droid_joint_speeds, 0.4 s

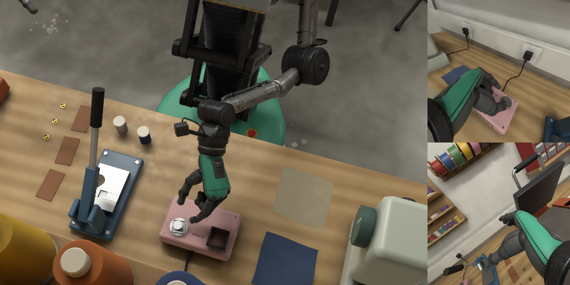R joints 2 37 40 138 -124 64 -104, 458 -343 1215, 70 65 -28, 70 -70 14, 96, tips 15 -12 123, 21 106 124, 4 106 125, -13 107 122, -28 104 102. L joints 43 15 -29 91 -1 -73 94, 675 124 987, 53 -43 -73, -64 -77 -1, 20, tips 16 -23 124, 15 -72 125, 6 -44 74, -10 -40 66, -21 -39 59. Torso joints 281. Camera 989 303 2017, -42 -15 -89, -30 95 -2

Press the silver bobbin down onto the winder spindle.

[0.00, 0.00, 0.00, 0.00, 0.00, 0.00, 0.00, 0.00, 0.000, 0.000, 0.000, 0.000, 0.000, 0.000, 0.000, 0.000, 0.000, 0.000, 0.000, 0.000, 0.000, 0.000, 0.000, -0.05, 0.13, 0.15, 0.38, 0.15, -0.29, -0.12, 0.79, 0.000, 0.000, 0.000, 0.000, 0.000, 0.000, 0.000, 0.000, 0.000, 0.000, 0.000, 0.000, 0.000, 0.000, 0.000, 0.000]
